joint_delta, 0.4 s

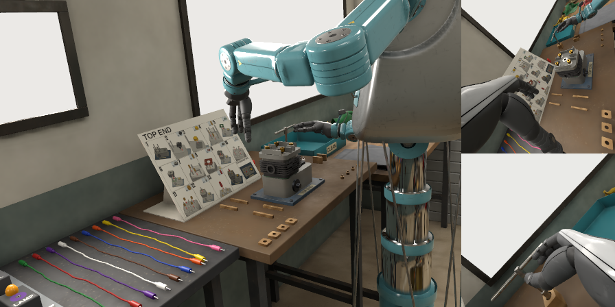R joints -12 11 21 70 -28 37 128, 414 -394 132, 82 58 0, 58 -82 1, 30, tips 15 24 124, 21 69 125, 4 69 125. L joints 27 67 -33 118 82 -60 -20, 391 269 276, 0 0 -100, -57 82 0, 96, tips 15 12 123, 24 -106 124, 6 -106 125. Torso joints 510. Base. Camera 7 1194 498, 40 -88 -26, -92 -39 -10

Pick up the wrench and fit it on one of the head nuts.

R554493502385506557456499t500500500i500500500m500500500 L500501500500500500500500t500500500i500500500m500500500 B500500500
